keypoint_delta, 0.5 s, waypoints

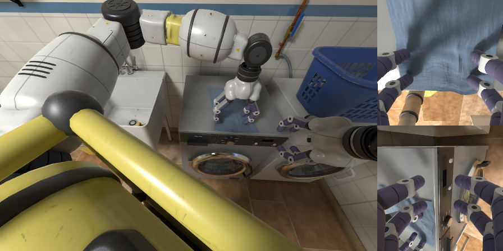R 446 476 305, 3 82 57, -4 57 -82, 59, tips 29 -43 235, 29 42 235, -29 42 235, -29 -42 235. L 237 512 473, 1 100 0, 100 -1 -6, 120, tips 29 73 235, 29 -73 235, -29 -73 234, -29 73 235. Camera 1395, 0 78 63, 100 0 0

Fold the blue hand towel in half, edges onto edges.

R500500500500497503500502496t500500500i500500500m500500500r500500500 L518505499503500500494499500t500500500i500500500m500500500r500500500
